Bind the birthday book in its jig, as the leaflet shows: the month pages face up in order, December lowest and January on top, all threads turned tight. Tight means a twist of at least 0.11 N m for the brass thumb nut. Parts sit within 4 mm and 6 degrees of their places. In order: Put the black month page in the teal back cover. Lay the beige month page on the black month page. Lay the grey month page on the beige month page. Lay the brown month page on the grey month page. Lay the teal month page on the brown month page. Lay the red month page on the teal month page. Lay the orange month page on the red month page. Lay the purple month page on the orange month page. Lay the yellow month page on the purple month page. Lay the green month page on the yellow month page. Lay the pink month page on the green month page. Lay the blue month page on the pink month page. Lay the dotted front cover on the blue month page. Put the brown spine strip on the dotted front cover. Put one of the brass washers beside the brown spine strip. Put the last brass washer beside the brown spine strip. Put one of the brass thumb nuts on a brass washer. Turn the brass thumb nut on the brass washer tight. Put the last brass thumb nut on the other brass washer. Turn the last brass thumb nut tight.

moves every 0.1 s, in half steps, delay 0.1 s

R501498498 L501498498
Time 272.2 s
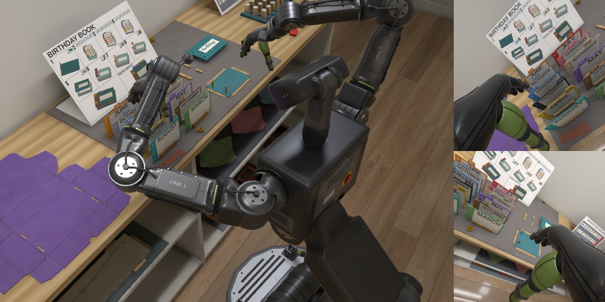C547 R523732567501600499427501568096t515488623i521606624m504606625r487607622l472604602e618679550 L441742525500600500573500432096t515512623i521394624m504394625r487393622l472396602e436721440

hold
R500494500501498502500
R498490506505496506500
R497486512507494510500
R496482515510492515500
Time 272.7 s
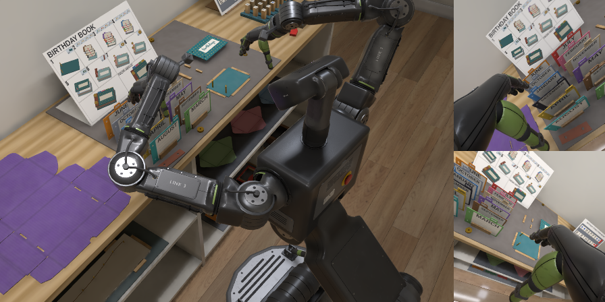C547 R522730569496600502425496566096t515488623i521606624m504606625r487607622l472604602e619680550 L440742525500600500573500432096t515512623i521394624m504394625r487393622l472396602e436721441

R494476519513488518500
R495468524519486520500
R494464527522484523500e534528506
R495458532528482527500e536534504
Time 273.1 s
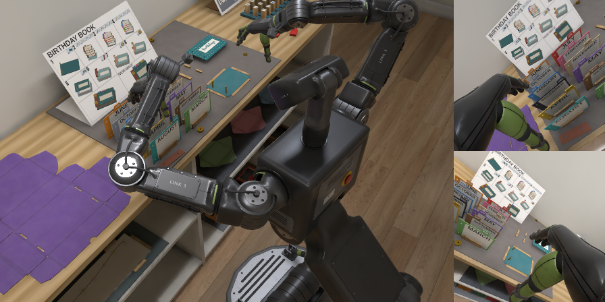C547 R520724575480597514421476556096t515488623i521606624m504606625r487607622l472604602e626686552 L441742525500600500573500432096t515512623i521394624m504394625r487393622l472396602e436721440

R496454534531482528500e537542509
R500450535536482527500e536548511
R504446537542480527500e536550511
R508444536547480526500e536554511
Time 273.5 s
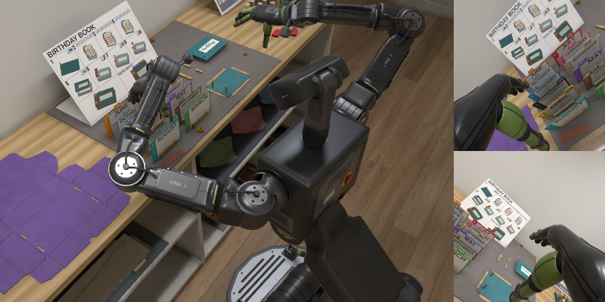C547 R519713584458584533422447534096t515488623i521606624m504606625r487607622l472604602e633696554 L441742525500600500573500432096t515512623i521394624m504394625r487393622l472396602e436721440

R511446534551482525500e532558511
R512448531556482523500e528562512
R513452527561482520500e523564513
R511456518565484519500e518566516
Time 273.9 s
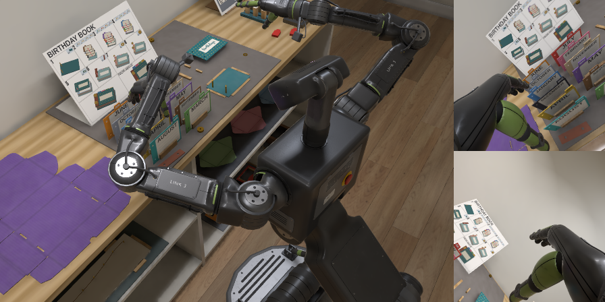C547 R520701593439556555431428496096t515488623i521606624m504606625r487607622l472604602e640709557 L441742525500600500573500432096t515512623i521394624m504394625r487393622l472396602e436721440

R508462507570484516500e511570520
R505468497573484513500e502568521
R498476485576482512500
R492488471580482511500
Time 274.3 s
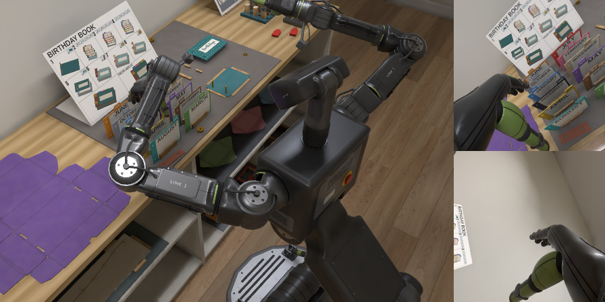C547 R521693593426514566442436449096t515488623i521606624m504606625r487607622l472604602e641723561 L441742525500600500573500432096t515512623i521394624m504394625r487393622l472396602e436721440

R483498458583482509500
R474508445585480508500
R468520432586480504500
R462532422588478505500e457550533
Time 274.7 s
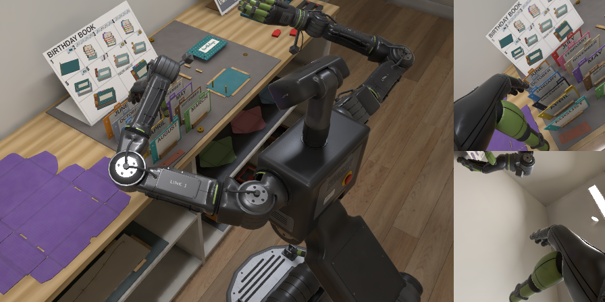C547 R515693581418471549456478413096t515488623i521606624m504606625r487607622l472604602e635737568 L441742525500600500573500432096t515512623i521394624m504394625r487393622l472396602e436721440

R458546415591476503500e456538531
R456558408593474504500e449532531
R456570406595472503500e443526531
R456582406595468503500e435518531
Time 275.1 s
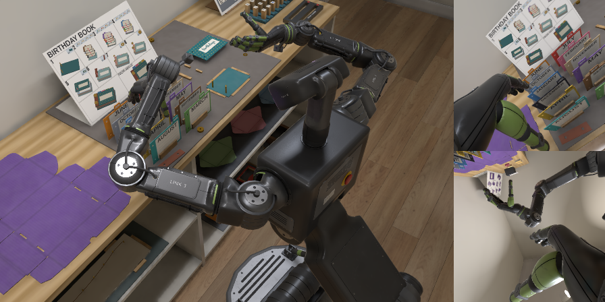C547 R506705560415448502473541413096t515488623i521606624m504606625r487607622l472604602e624745574 L441742525500600500573500432096t515512623i521394624m504394625r487393622l472396602e436721441

R460594409596466501500e435508529
R466602417596464499500e434500527
R471608429595462496500e430496526
R477610443593460496500e433486522
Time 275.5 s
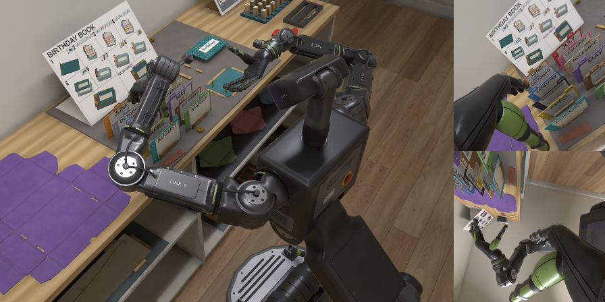C547 R499728540423467446491590457096t515488623i521606624m504606625r487607622l472604602e609746580 L440742525500600500573500432096t515512623i521394624m504394625r487393622l472396602e436721440

R482610461592460493500e430478519
R489604480590460491500e431474515
R492598498586460490500e434472512
R496586513585462487500e439460509
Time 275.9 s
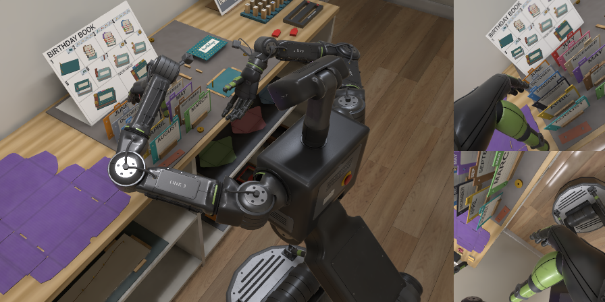C547 R497753535445518418499598522096t515488623i521606624m504606625r487607622l472604602e595741583 L440742525500600500573500432096t515512623i521394624m504394625r487393622l472396602e436721441

R500574529581466486500e444460505
R501556540577468485500e448460501
R501544548573470484500e451460498
R501532554570474483500e457464498
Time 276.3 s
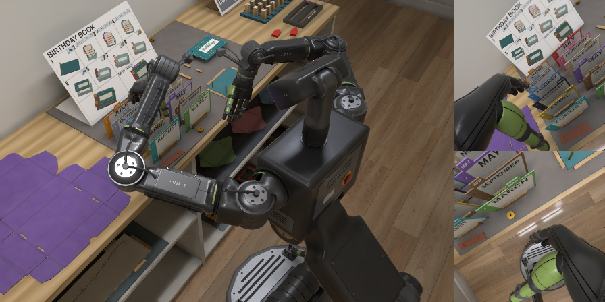C547 R497770544470568433495569572096t515488623i521606624m504606625r487607622l472604602e584732584 L440742525500600500573500432096t515512623i521394624m504394625r487393622l472396602e436722440

R502516557564480481500e459466497
R503502555559482484500e464462494
R504498551553484484500e471470494
R503490547548488487500e475472493
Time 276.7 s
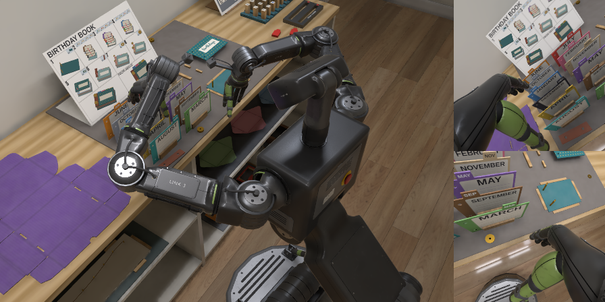C547 R499773558488594467489532594096t515488623i521606624m504606625r487607622l472604602e577725583 L440742525500600500573500432096t515512623i521394624m504394625r487393622l472396602e436721440

R500484542541492487500e477474493
R503482534534494489500e479476492
R502484528528494491500
R503486520523496494500
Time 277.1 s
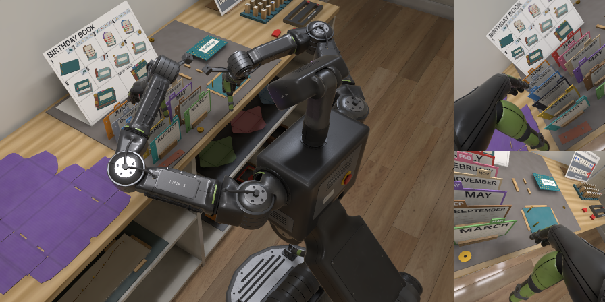C547 R499770567498600492485507599096t515488623i521606624m504606625r487607622l472604602e573719581 L440742525500600500573500432096t515512623i521394624m504394625r487393622l472396602e436721440

R502488513516498494500
R500492506
R501496502502500499500
hold
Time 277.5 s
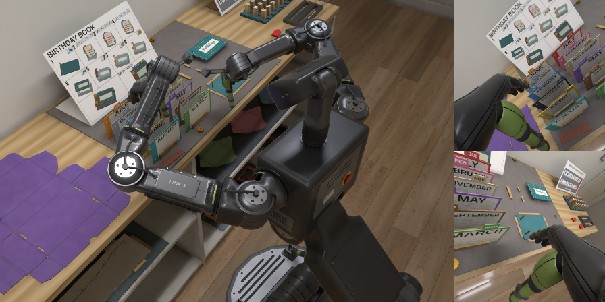C547 R499768570500600500484500599096t515488623i521606624m504606625r487607622l472604602e571718580 L440742525500600500573500432096t515512623i521394624m504394625r487393622l472396602e436721440

hold
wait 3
R501496496
hold
hold
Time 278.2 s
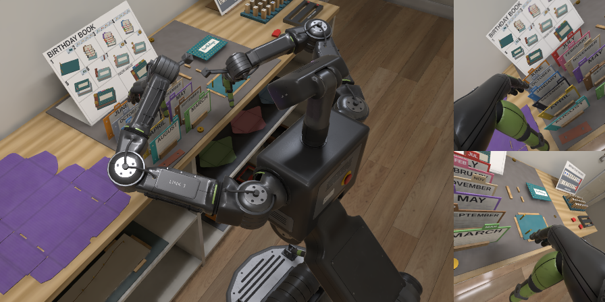C547 R499768570500600500484500599096t515488623i521606624m504606625r487607622l472604602e571718580 L440742525500600500573500432096t515512623i521394624m504394625r487393622l472396602e436721440

hold
R502494499 L502494499
R502484499e500486500 L502482499e500486500
R501468498e500468500 L501466498e500470500
R501454498e500458500 L501454498e500458500
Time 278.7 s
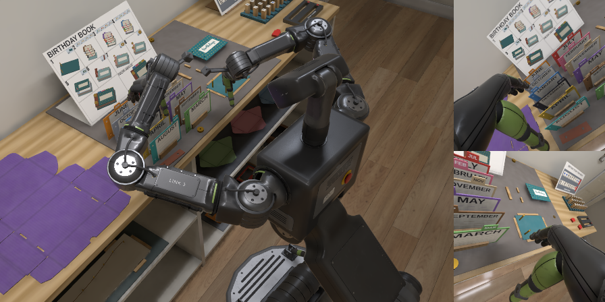C547 R500765570500600500484500599096t515488623i521606624m504606625r487607622l472604602e571714580 L440738525500600500573500432096t515512623i521394624m504394625r487393622l472396602e436718440

R501446498e501454498 L501446498e501454502
R502450499e501458498 L502450499e501458502
R502460499e500464500 L502460499e499464502
R501462498e499464502 L502462499e500464500
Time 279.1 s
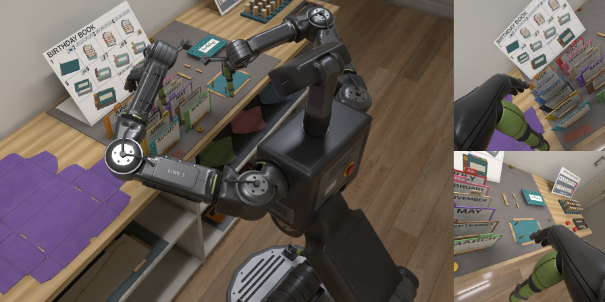C547 R500755570500600500484500599096t515488623i521606624m504606625r487607622l472604602e572705580 L440728525500600500573500432096t515512623i521394624m504394625r487393622l472396602e436708441

R501462498e500462500 L502462499e500462500
R501462498e500464500 L501462496e500464500
R502464499e500466500 L501462496e500466500
R502464499e500466500 L502464499e499466502
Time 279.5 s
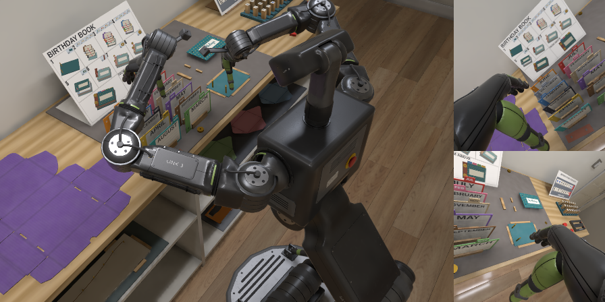C547 R499747570500600500484500599096t515488623i521606624m504606625r487607622l472604602e572697580 L440720525500600500573500432096t515512623i521394624m504394625r487393622l472396602e436700441

R502470499e499468502 L502472499e498470499
R501484498e498480501 L502484499e498482501
Le499494502
L501500498
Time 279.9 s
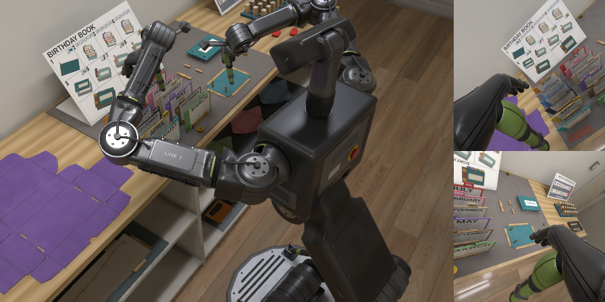C547 R499743570500600500484500599096t515488623i521606624m504606625r487607622l472604602e571692580 L441716525500600500573499432096t515512623i521394624m504394625r487393622l472396602e436696440

hold
hold
hold
B501496505
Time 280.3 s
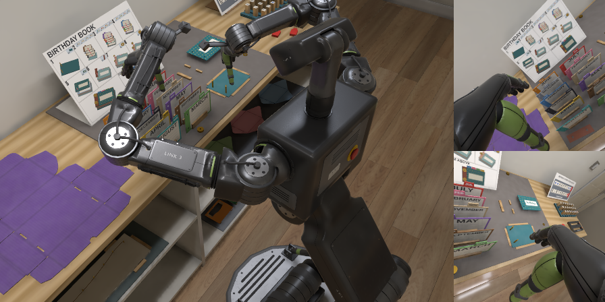C547 R500743570500600500484500599096t515488623i521606624m504606625r487607622l472604602e571693580 L441716525500600500573500432096t515512623i521394624m504394625r487393622l472396602e436696440

B502488516
B504478529
B506469540
B508461550
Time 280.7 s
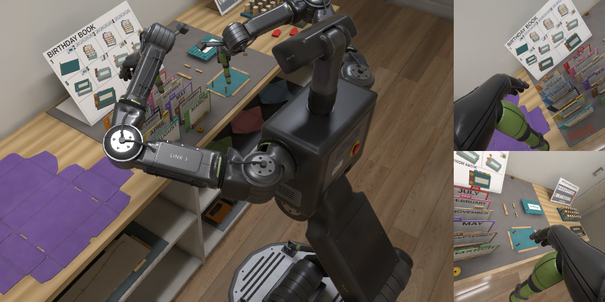C547 R495743572500600500476500597096t515488623i521606624m504606625r487607622l472604602e567693589 L440716522501600500578500438096t515512623i521394624m504394625r487393622l472396602e442696439

B509455558
B511450566
B512445572
B513443576
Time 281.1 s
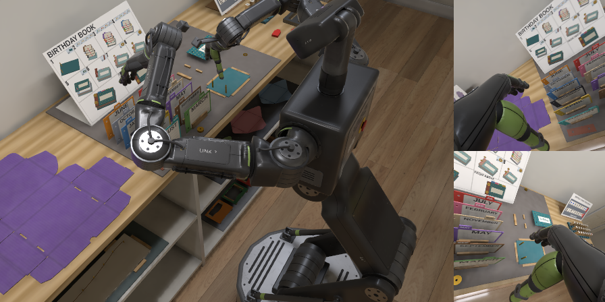C547 R486743577500600500460500592096t515488623i521606624m504606625r487607622l472604602e556693602 L440716519500600500588500452096t515512623i521394624m504394625r487393622l472396602e454696437

B514442577
B514442576
B513443573
B511447569
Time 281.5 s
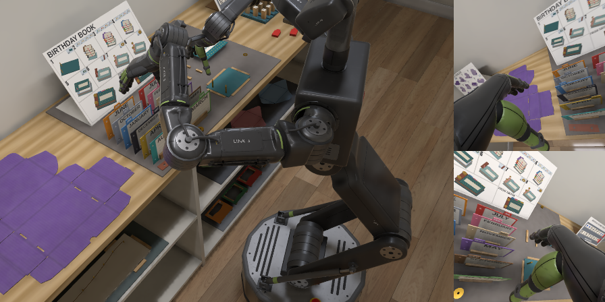C547 R471743581501600500438500579096t515488623i521606624m504606625r487607622l472604602e528693625 L441716513500600500597500476096t515512623i521394624m504394625r487393622l472396602e478696437

B510453563
B509459555
B507466545
B505474534
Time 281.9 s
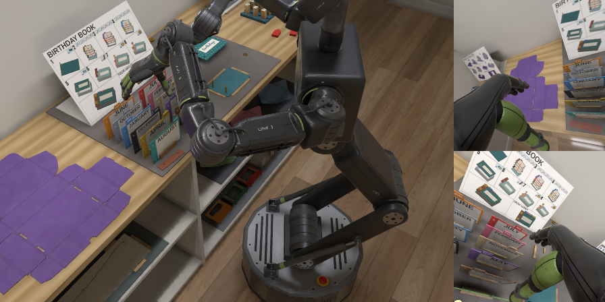C547 R460743581501600500426500567096t515488623i521606624m504606625r487607622l472604602e510692634 L442716510500600500600500493096t515512623i521394624m504394625r487393622l472396602e492696440

B503483522
B501492510
hold
hold
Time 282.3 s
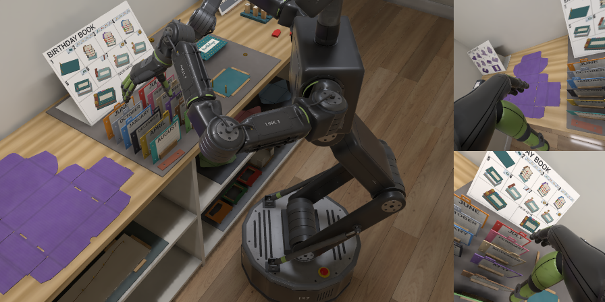C547 R458743581501600500423500564096t515488623i521606624m504606625r487607622l472604602e505692636 L443716509500600500600500497096t515512623i521394624m504394625r487393622l472396602e495696441

hold
hold
hold
hold
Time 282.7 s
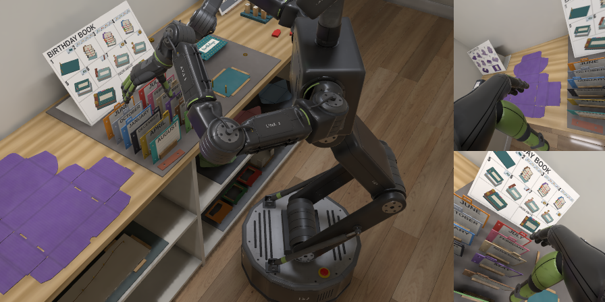C547 R458743581500600500423500564096t515488623i521606624m504606625r487607622l472604602e505692636 L443716508500600500600500497096t515512623i521394624m504394625r487393622l472396602e495696442

hold
hold
R498500493t500509501i500491501m500490500r500491500l500493504 L512502474
R493502488t500512501i500488501m500488500r500488500l500491505 L523506448
R491502481501498502500t500512501i500486501m500488500r500488500l501491504 L534508420
